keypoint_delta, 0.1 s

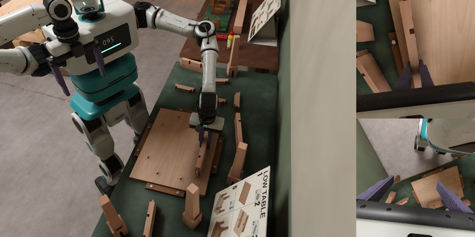R -331 566 705, 0 100 0, 72 0 69, 128. L 90 923 701, 0 100 0, -96 0 28, 20. Base. Camera 1765, -2 73 68, 100 3 0

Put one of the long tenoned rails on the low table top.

R500500500 L500508500519500495481500506 B500500500
